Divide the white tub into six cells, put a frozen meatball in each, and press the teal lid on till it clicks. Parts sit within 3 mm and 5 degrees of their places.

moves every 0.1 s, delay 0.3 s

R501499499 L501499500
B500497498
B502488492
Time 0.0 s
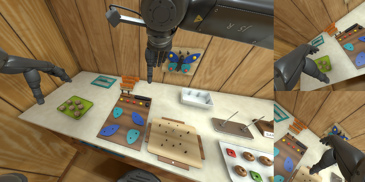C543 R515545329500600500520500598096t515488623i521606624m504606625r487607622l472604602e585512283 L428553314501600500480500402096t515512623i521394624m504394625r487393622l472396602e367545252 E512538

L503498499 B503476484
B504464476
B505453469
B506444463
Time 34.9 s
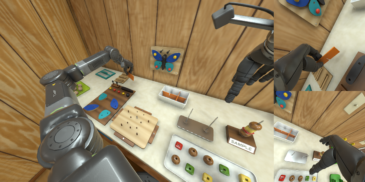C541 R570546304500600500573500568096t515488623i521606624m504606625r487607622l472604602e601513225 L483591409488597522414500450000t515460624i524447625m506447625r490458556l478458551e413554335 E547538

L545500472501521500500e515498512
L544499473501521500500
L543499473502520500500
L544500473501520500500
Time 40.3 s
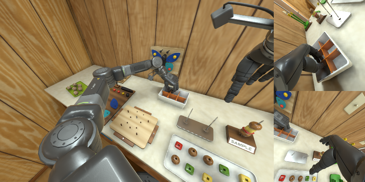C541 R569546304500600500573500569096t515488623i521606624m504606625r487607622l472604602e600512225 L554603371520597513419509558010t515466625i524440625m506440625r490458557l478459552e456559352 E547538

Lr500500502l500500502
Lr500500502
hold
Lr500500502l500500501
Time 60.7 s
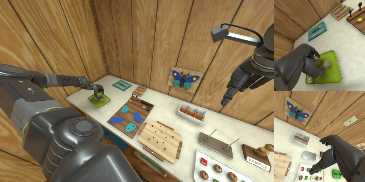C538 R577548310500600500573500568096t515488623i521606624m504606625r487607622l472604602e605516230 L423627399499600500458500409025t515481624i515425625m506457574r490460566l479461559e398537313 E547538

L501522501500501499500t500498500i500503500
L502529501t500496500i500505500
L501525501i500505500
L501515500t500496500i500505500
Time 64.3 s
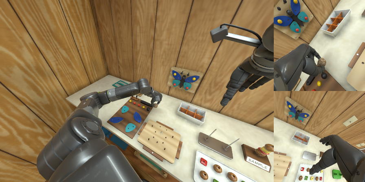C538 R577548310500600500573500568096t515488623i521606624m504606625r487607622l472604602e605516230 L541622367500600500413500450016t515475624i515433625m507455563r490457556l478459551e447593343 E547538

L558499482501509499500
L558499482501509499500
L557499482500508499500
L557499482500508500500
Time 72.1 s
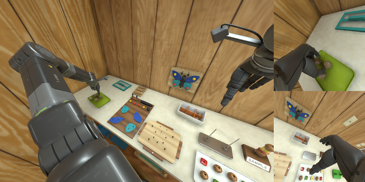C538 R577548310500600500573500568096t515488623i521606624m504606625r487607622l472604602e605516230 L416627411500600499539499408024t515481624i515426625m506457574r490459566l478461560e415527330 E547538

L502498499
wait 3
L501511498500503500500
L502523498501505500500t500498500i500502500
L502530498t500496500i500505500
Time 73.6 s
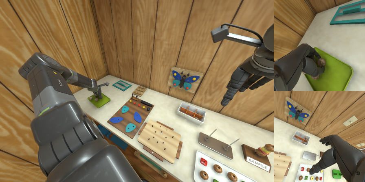C538 R577548310500600500573500568096t515488623i521606624m504606625r487607622l472604602e605516230 L417639411500600500534500406017t515477624i515431626m506457574r490459566l478461560e413536332 E547538

L504465498500501500500t501488498i501510498m500500497r500500497
L512456496500503500500m500500497r500500497l501500498
L526461493500506500500t501489498m500500497l501500498
L542478489500511500500i501511497m500500497r500500497l500500498
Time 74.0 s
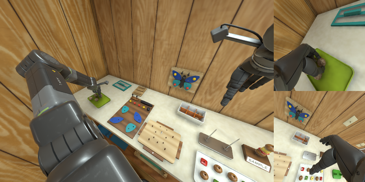C538 R577548310500600500573500568096t515488623i521606624m504606625r487607622l472604602e605516229 L417632411500600500534500406015t515475624i515433625m507457571r490459563l479461557e414530330 E547538

L553494486500514500500m500500497l500500498
L556500486500515500500m500500497r499500497l500500498
L556500485500515500500
L557499485500515500500m500500497r500499498l500499498
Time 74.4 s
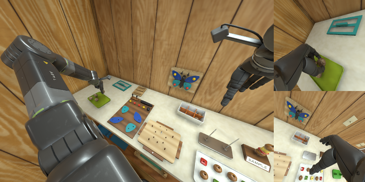C538 R577548310500600500573500568096t515488623i521606624m504606625r487607622l472604602e605516230 L431622408500600500521500402015t515475624i515433625m507457567r491460560l479461554e415522327 E547538

L557499485500515500500e503508507
L557500485499515500500
L557500485499516499500m500499499r499499499l500499499
L557500486500515499500
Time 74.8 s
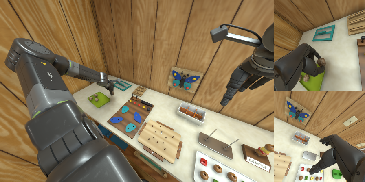C538 R577548310500600500573500568096t515488623i521606624m504606625r487607622l472604602e605516230 L454622402500600500501500400015t515475624i515433625m507457564r490459557l479460552e415525329 E547538

L556499486500515499500
L556499486500515500500m500499500r500499499
L552499486500514500500
L542500489500511500500
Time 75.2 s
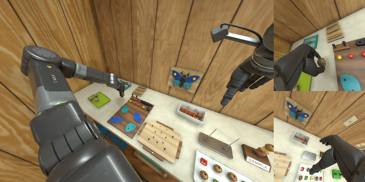C538 R577548310500600500573500568096t515488623i521606624m504606625r487607622l472604602e605516230 L476622397500600500480500402016t515475624i515433625m507456563r490458557l478459551e416533333 E547538

L534499491500509499500
L531499492500509499500e504582499
L539499490501511499500
L551499487501513500500
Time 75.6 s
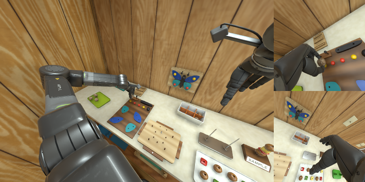C538 R577548310500600500573500568096t515488623i521606624m504606625r487607622l472604602e605516230 L493622392500600499464499407016t515475624i515433625m507455563r490457556l478459551e415556336 E547538

L557499485500515500500
L559499485500515500500
L558499486500515500500
L556499485500515499500
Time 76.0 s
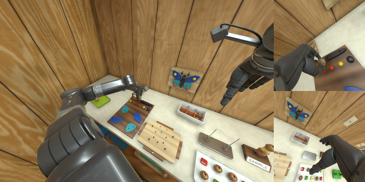C538 R577548310500600500573500568096t515488623i521606624m504606625r487607622l472604602e605516230 L512623388500600500448500414016t515475624i515433625m507455563r490457556l478459551e426583338 E547538

L555499486500515499500
L555499485501515500500
L556499485501515500500
L556498485500515499500
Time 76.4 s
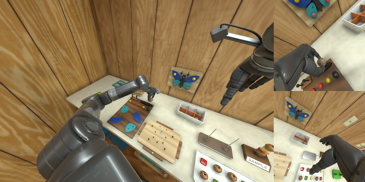C538 R577548310500600500573500568096t515488623i521606624m504606625r487607622l472604602e605516230 L534623383500600499431500427016t515475624i515433625m507455563r490457556l478459551e445594342 E547538

L556499485500515499500
L555499485500515499500
L555499485501515500500
L555498485501515500500
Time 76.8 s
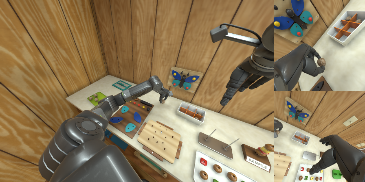C538 R577548310500600500573500568096t515488623i521606624m504606625r487607622l472604602e604516230 L557623377500600499418500443016t515475624i515433625m507455563r490457556l478459551e464597344 E547538

L555498485500515499500t500489497
L555499485500515499500
L555499485500515499500
L554499485501514500500
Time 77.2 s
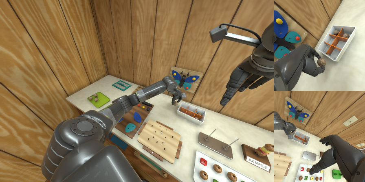C538 R577548310500600500573500568096t515488623i521606624m504606625r487607622l472604602e604516230 L579623372500600500407500462016t515475624i515433625m507455563r490457556l478459551e485596342 E547538

L544498488501511500500
L533498490501509500500
L518498494500505499500
L507499497
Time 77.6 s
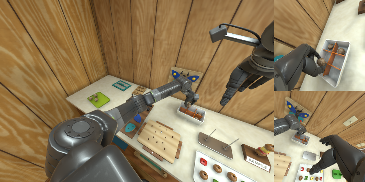C538 R576548310500600500573500568096t515488623i521606624m504606625r487607622l472604602e604516230 L600623367499600500402499481016t514475624i515433625m507455563r490457556l478459551e504589337 E547538

L500499500
hold
hold
hold
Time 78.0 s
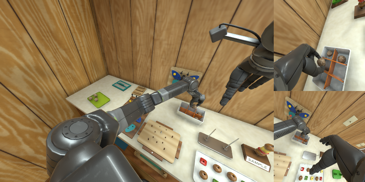C538 R576548310500600500573500568096t515488623i521606624m504606625r487607622l472604602e604516230 L605623365500600500401500485016t514475624i515433625m507455563r490457556l478459551e510587336 E547538

hold
L499498499
hold
hold
L499499499
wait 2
L499509500500502500500
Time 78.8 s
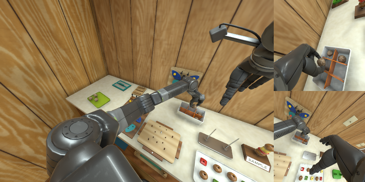C538 R576548310500600500573500568096t515488623i521606624m504606625r487607622l472604602e604516230 L605623366500600500401500485016t514475624i515433625m507455563r490457556l478459551e509587336 E547538

L499519501501503500500
L499526500
L500522499t501492498i501508498
L499514499t500497500i500503500
Lt500501500i500499500
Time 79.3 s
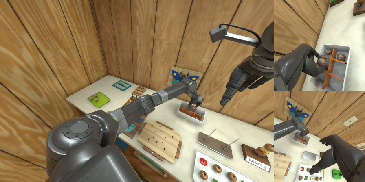C538 R576548310500600500573500568096t515488623i521606624m504606625r487607622l472604602e604516230 L605629366500600500401500488016t514475624i515433625m507455563r490457556l478459551e509589334 E547538

L500498499t500501500i500499500
Lt500502500i500499500
hold
hold
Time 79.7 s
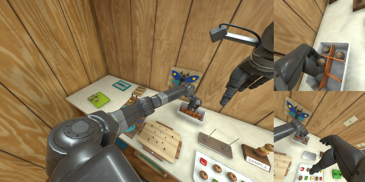C538 R576548310500600500573500568096t515488623i521606624m504606625r487607622l472604602e604516230 L604633366500600500401500488018t514476624i515431625m507455563r490457556l478459551e509590334 E547538

L499485499t499504500i500497500
L496474499t499505500
L483470502500497500500i500497500m500500501r500500501
L466479505499493500500t500501500i500498500m500501505r500502503l501502503e466506517
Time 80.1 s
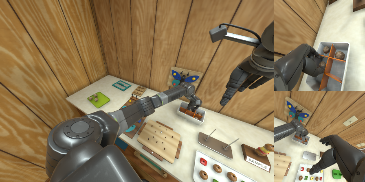C538 R576548310500600500573500568096t515488623i521606624m504606625r487607622l472604602e604516230 L604632366500600500401500487020t514477624i515430626m507455563r490457556l478459551e509590334 E547538

L452488508500491500500t501500500m500502507r500502506l500502505
L445495509500490500500i500499500m500502508r500501504
L442499510500489500500m500500506r500500503
L443499510499489500500m500499504r500500502l501500502
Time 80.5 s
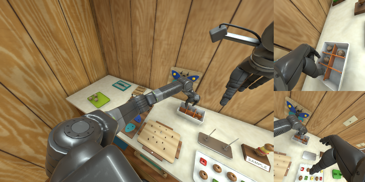C538 R576548310500600500573500568096t515488623i521606624m504606625r487607622l472604602e604516230 L593623368500600501402500480024t514481624i515427626m507456567r490459559l479460554e497591340 E547538

L444499509499489501500m500499502r500500502
L444499509499490501500r500500502l501500502
L443499509500490501500r500500502l500500502
L443499509500489500500r500500502
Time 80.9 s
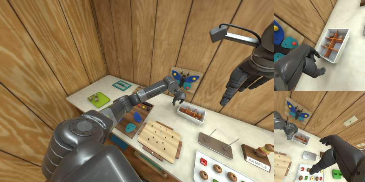C538 R576548310500600500573500568096t515488623i521606624m504606625r487607622l472604602e604516230 L571623372501600500406501465025t515481624i515426626m507456573r490459563l479461557e476596343 E547538

L443499509500489500500m500500501r500500502l500500502
L443499509500489500500
L444498509500490501500
L444499509499489501500
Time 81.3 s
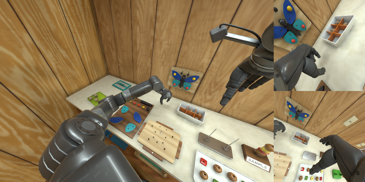C538 R577548310500600500573500568096t515488623i521606624m504606625r487607622l472604602e604516230 L548623376501600500412501452025t515481624i515426626m507456574r490459565l478461559e454596343 E547538

L444499509499489500500e447471491
L443499510500489500500
L443498510500490500500
L445499509500490501500
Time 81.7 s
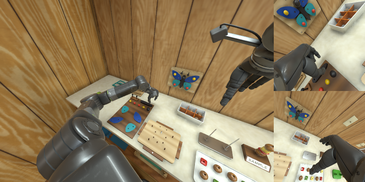C538 R577548310500600500573500568096t515488623i521606624m504606625r487607622l472604602e605516230 L526623381500600500421500439025t515481624i515426626m507456574r490459566l478461560e433588340 E547538

L454499507500491501500
L464499505500493501500e488404499
L468499504500494500500e502409499
L462498506500493500500
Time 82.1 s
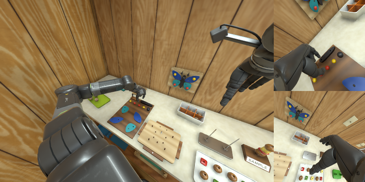C538 R577548310500600500573500568096t515488623i521606624m504606625r487607622l472604602e605517230 L504623385500600500430500429025t515481624i515426626m507456574r490459566l478461560e416565336 E547538

L453498508500491500500
L445499510500489500500
L442498510500489500500
L442499509500489501500
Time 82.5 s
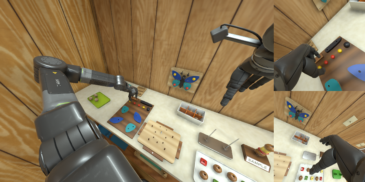C538 R577548310500600500573500568096t515488623i521606624m504606625r487607622l472604602e605517230 L489623387500600500437500422025t515481624i515426626m507456574r490459566l478461560e416534334 E547538

L443500509500489501500
L444502509500489501500
L444502509500489500500
L445503509500490500500
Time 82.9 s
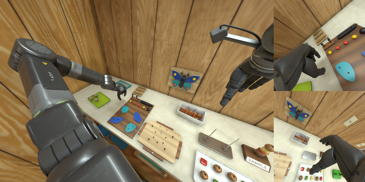C538 R577548310500600500573500568096t515488623i521606624m504606625r487607622l472604602e605517230 L466624392500600500450500413025t515481624i515426626m507456574r490459566l478461560e415523327 E547538

L444503509500489501500
L444503509500489501500
L445502509500489500500
L445502510500490500500
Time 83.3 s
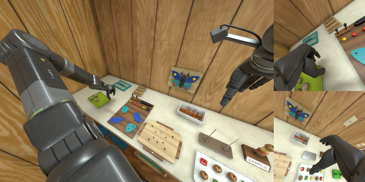C538 R577548310500600500573500568096t515488623i521606624m504606625r487607622l472604602e605517230 L443625396500600500464500407025t515481624i515426626m507456574r490459566l478461560e417517326 E547538

L446502510500489501500
L451502508500490501500
L461502506500492501500
L474500504500495500500
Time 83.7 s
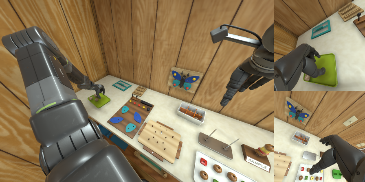C538 R577548310500600500573500568096t515488623i521606624m504606625r487607622l472604602e605517230 L421626400500600500478500402025t515481624i515426626m507456574r490459566l478461560e423517330 E547538

L489500501
hold
hold
L501498499
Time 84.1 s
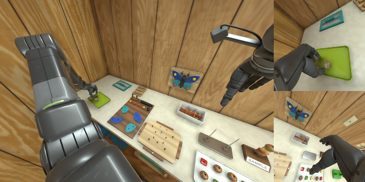C538 R577548310500600500573500568096t515488623i521606624m504606625r487607622l472604602e606517230 L409627402500600500486500401025t515481624i515426626m507456574r490459566l478461560e424519333 E547538

L501500499
L501510500501497501500
L502522499501494501500t500497500i500504500
L503528498500495500500t500495500i500506500
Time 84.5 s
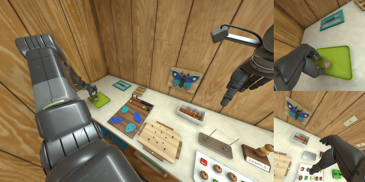C538 R577548310500600500573500568096t515488623i521606624m504606625r487607622l472604602e605517230 L409627402500600500486500401025t515481624i515426626m507456574r490459566l478461560e424520333 E547538

L502526498i500506500
L501515500t500496500i500506500
L502505499t500496500i500506500
Lt501500500i500503499
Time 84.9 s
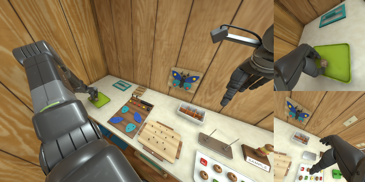C538 R577548310500600500573500568096t515488623i521606624m504606625r487607622l472604602e605517230 L410637402500600500491500400018t515477624i515431626m507456574r490459566l478461560e418527332 E547538

Lt501495499i501506498m500500499r500500499l500500499
Lt501490498i502510497m500500497r500500497l501500497
Lt501487497i502510497
L500497499m500500497r500500497
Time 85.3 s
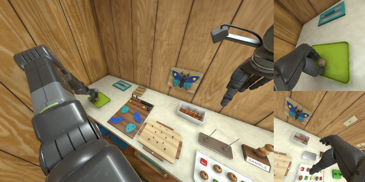C538 R577548310500600500573500568096t515488623i521606624m504606625r487607622l472604602e605517230 L410639402500600500491500400017t515477624i515434625m507456574r490459566l478461560e417529332 E547538

L501485499i501511497m500500497r500500497l501500497
L503470499m500500497e518476502
L511459497500502500500m500500497r500500497
L522458493500505500500m500500497r500500497l500500498
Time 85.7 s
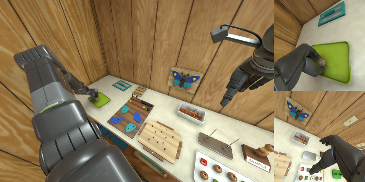C538 R577548310500600500573500568096t515488623i521606624m504606625r487607622l472604602e606517230 L410637402500600500491500400015t515475624i515434625m507456570r490459562l479461557e418527332 E547538

L538470489500508500500
L551487486500510500500m500500497r500499497l500499498
L558499485500512500500
L559501485500512500500m500500497l500499499
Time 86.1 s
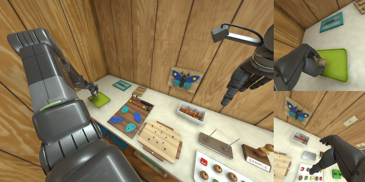C538 R577548310500600500573500568096t515488623i521606624m504606625r487607622l472604602e605516230 L418622400499600501486501401015t515475624i515434625m507456567r490460559l479461554e425513329 E547538

L559501484499512500500
L561500483500513499500t500489498m500499498r499499499l500499499
L560499483500513500500
L560499484500512499500
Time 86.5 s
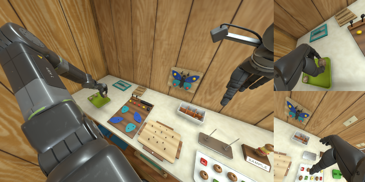C538 R577548310500600500573500568096t515488623i521606624m504606625r487607622l472604602e605516230 L441622395499600500470500405015t515475624i515434625m507456564r490459557l479460552e414517322 E547538

L560500485500512500500
L559500485500512500500
L559500485500512500500
L559500485500512499500
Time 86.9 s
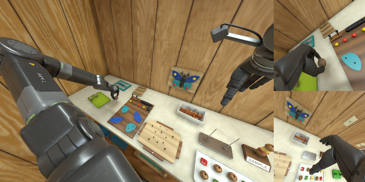C538 R577548310500600500573500568096t515488623i521606624m504606625r487607622l472604602e605516230 L464622388500600501454500411016t514476624i515434625m507455563r490458556l478459551e410525323 E547538

L560500484500512499500
L559499484500513500500
L559499484500513500500
L559499485500512500500
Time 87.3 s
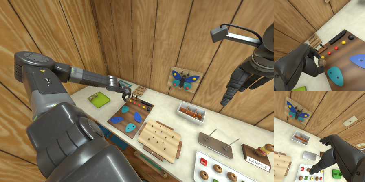C538 R577548310500600500573500568096t515488623i521606624m504606625r487607622l472604602e605516230 L488622383500600501440501420016t514476624i515434625m507455563r490458556l478459551e411537330 E547538

L560499486500512499500
L559500485500512499500e538572515
L559499485500512500500e546556515
L560499484501512500500e552545514
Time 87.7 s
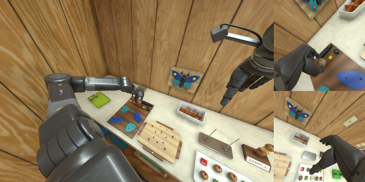C538 R577548310500600500573500568096t515488623i521606624m504606625r487607622l472604602e605516230 L511622377500600500427500432016t514476624i515434625m507455563r490458556l478459551e418566338 E547538

L560499484501512500500
L559500483500512500500
L558499484500512500500
L558499484501512499500
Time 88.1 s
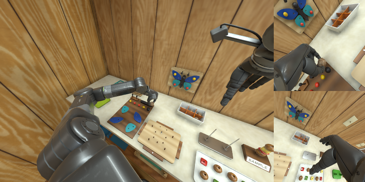C538 R577548310500600500573500568096t515488623i521606624m504606625r487607622l472604602e605516230 L535622371500600500416500445016t514476624i515434625m507455563r490458556l478459551e438586344 E547538

L558499484501512499500
L558499484500512500500
L558499484500512500500t502488497r500499499l500499499
L558498484500512499500
